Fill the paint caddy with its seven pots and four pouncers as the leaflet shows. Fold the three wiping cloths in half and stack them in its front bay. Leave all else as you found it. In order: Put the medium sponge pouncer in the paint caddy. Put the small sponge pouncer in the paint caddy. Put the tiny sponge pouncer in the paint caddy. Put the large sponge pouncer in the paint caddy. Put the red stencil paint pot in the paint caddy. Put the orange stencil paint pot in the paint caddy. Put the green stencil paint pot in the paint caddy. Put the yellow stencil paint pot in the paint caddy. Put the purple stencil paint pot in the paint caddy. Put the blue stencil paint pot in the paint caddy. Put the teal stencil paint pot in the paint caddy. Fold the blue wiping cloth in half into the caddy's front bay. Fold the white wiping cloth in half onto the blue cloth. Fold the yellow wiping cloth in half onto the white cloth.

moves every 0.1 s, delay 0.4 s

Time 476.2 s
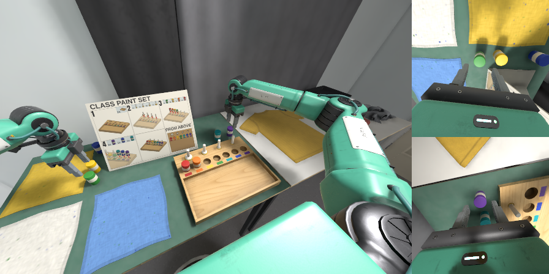C542 R536611408499600500539500408053e608557347 L383608331501600500478500597056e347552246

L500519499501500500497
L500515499
L500509499
L500504499
hold
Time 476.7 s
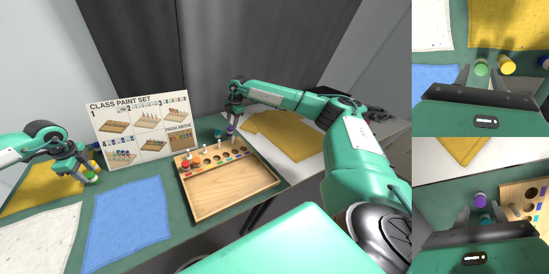C542 R536611408499600500539500408053e608557346 L383620330500600500478500597047e347556245

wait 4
L501499499
hold
hold
hold
L500499499500500500497
hold
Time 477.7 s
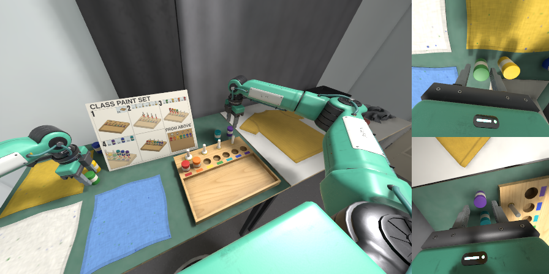C542 R536611408499600500539500408053e608557346 L383623330500600500478500597047e347557245

hold
L500499499500500500497
hold
L500499499500500500497
hold
L501499499500500500497
hold
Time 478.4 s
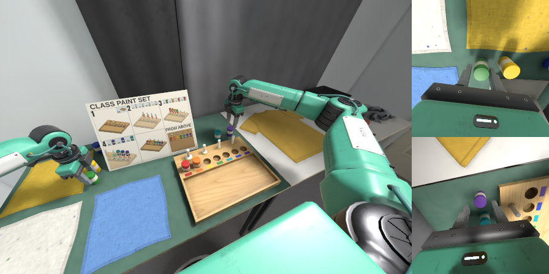C542 R536611408499600500539500408053e608557346 L383623330500600500478500597041e347557245

L500499499500500500497
hold
hold
hold
hold
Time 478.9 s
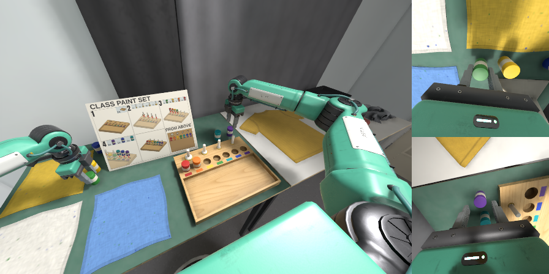C542 R536611408499600500539500408053e608557346 L383622330500600500478500597034e347557245

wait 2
L501495499
L501489498
L501480497
L501471496
L504461495
L509456495
L521461496500501500500
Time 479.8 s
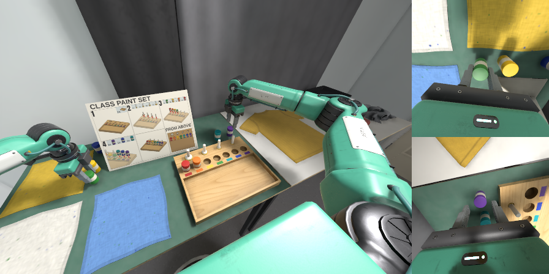C542 R536611408499600500539500408053e608557346 L384619330500600500478500597034e347556245

L535470497500503500500
L545483499500504500500e510489523
Re498497501 L548492500500504500500e513491528
L550497500500504500500
L551498500500504500500
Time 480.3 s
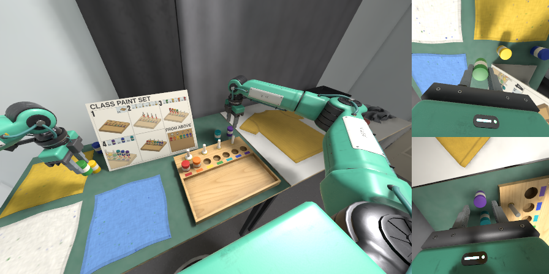C542 R536611408499600500539500408053e608557347 L392600329500600500480500598034e348549247

L550498500500504499500
L551497500500504499500
L550497500500504499500
L549498500500504500500
L549498502500504500500e527494534
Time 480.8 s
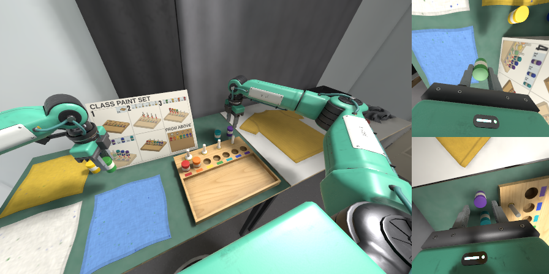C542 R536611408499600500539500408053e608556346 L418598329500600500487500599034e355546261

L550498505500504500500
L549498509500504499500
L547499512500504499500
L546500515500504499500
L546500517500503500500
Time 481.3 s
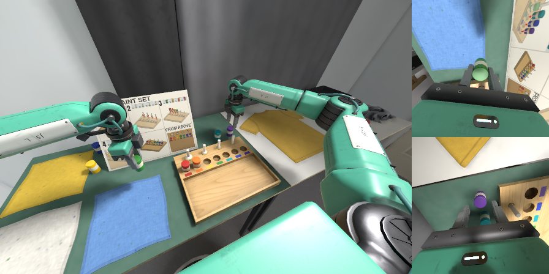C542 R536611408499600500539500408053e607556346 L444597331499600500494500600034e368543279

L546500518501503500500
L545500518501504500500
L545500518501504499500
L545500518500503499500
L545500518500503500500
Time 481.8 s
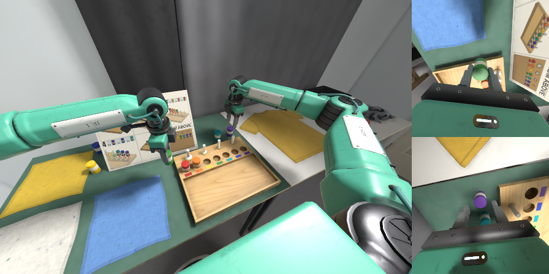C542 R536611408499600500539500408053e607556346 L469597340499600500500500600034e388543295

L545500517501504500500
L546500517501504500500
L544503517501504499500
L540513516500503499500
L532523513500502500500
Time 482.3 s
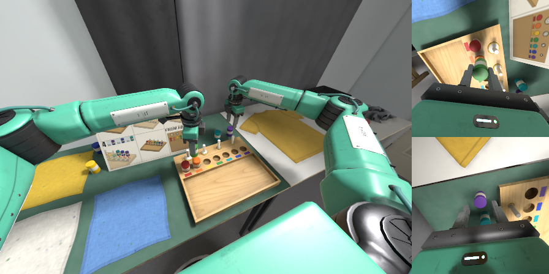C542 R536611408499600500539500408053e607556346 L492598350499600499507501600034e411543306

L520528508501501500500
L510529504
L502522500
L500513499
L500505499
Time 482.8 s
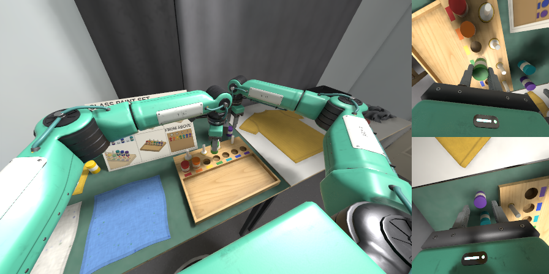C542 R536611408499600500539500408053e607556346 L511606358499600499512501599034e431548311

hold
hold
hold
hold
hold
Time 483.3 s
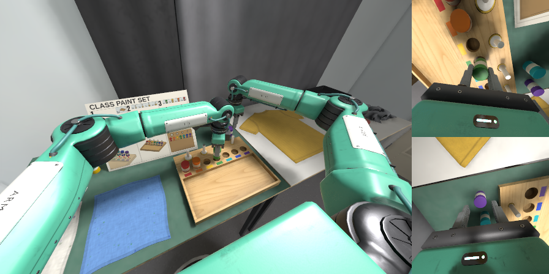C542 R536611408499600500539500408053e607556346 L512613358500600500512500599034e432552311

hold
L498499498
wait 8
L500501498
L501502497
L500503497
L500503498
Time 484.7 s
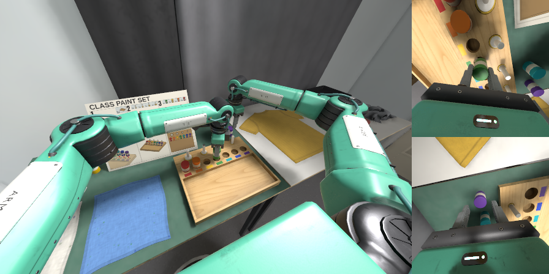C542 R536611408499600500539500408053e607556346 L512613358500600500512500599034e432552311

L499503498
L500503498
L499504499
L500506499
L500506499
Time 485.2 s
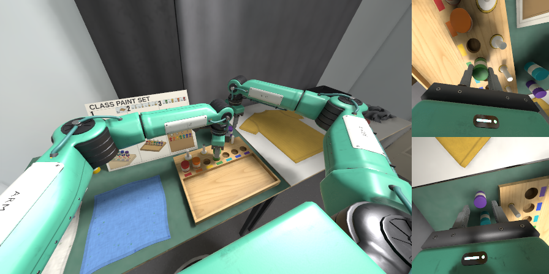C542 R536611408499600500539500408053e607556346 L512615358500600500512500599034e432553311

L500506498
L499504499
L499502499
L499500499
hold
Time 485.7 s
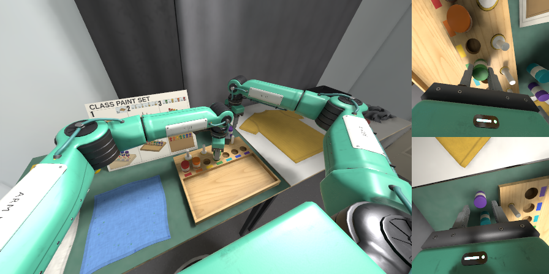C542 R536611408499600500539500408053e607556346 L512619358500600500512500599034e432555311

hold
L499500498500500500513
hold
hold
hold
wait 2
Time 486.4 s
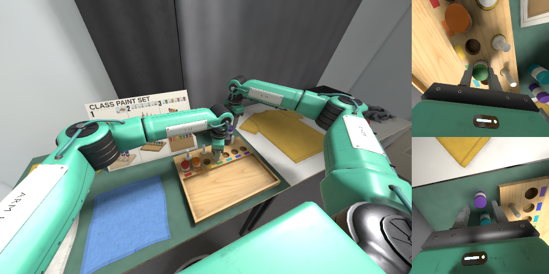C542 R536611408499600500539500408053e607556346 L512620358500600500512500599047e432556311

L500494499
L500488499
L500479499
L498471498
L494463497
L487459494
L474468490500498499500
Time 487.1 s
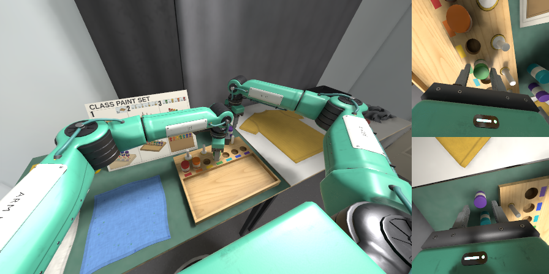C542 R536611408499600500539500408053e607556346 L512617358500600500512500599047e432553311

L461482486500495498503
L453492484500495498500
L452496483500495498500
L453498482500495499500
L453499482499495499500
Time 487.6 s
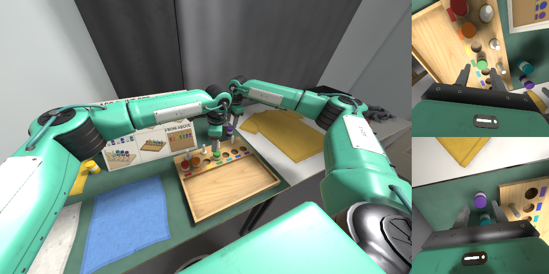C542 R536611408499600500539500408053e607556346 L504600355501600500510500600047e420545309

L453498483499496499500
L453498483500495498503
L453498483500495498500
L452499482500495498500
L452498483500496499500
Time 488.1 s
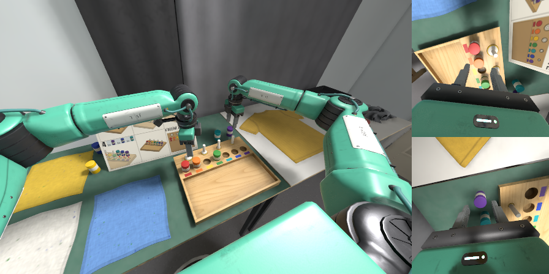C542 R536611408499600500539500408053e607556346 L480599347504600501501499600050e395544300

L453498483499496499500
L453498484499495499500
L452499485500495498500
L451499488500495498500
L451499492500494498500
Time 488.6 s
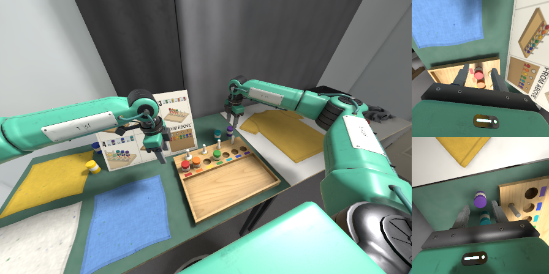C542 R536611408499600500539500408053e607556346 L456598338507600501492499600053e373546284

L450499495500494498500
L450499497501494498500
L450499498501494498500
L450499498501494498500
L451499498500494498500
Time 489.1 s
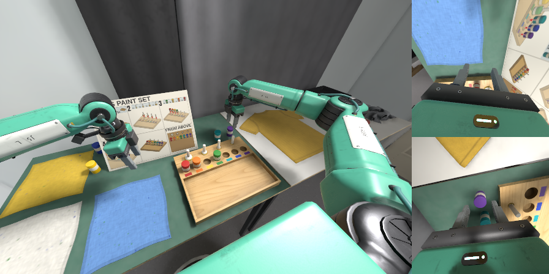C542 R536611408499600500539500408053e608556346 L431598333511599502482500598053e357549265

L451499498500494498500e489500474
L450500498501494498500e490502475
L450499499501494499500e491503476
L451500502501494498500
L454503508501494498500
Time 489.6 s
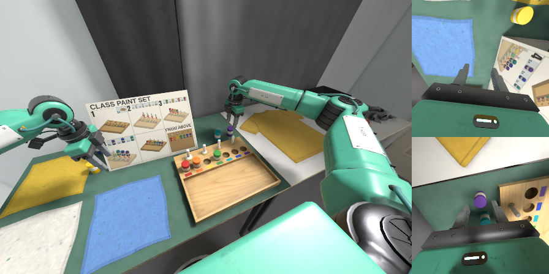C542 R536611408499600500539500408053e608557346 L405598332515599504472500596053e349551249

L462508520500496499500
L473514529
L487521526
L497524516
L501520507
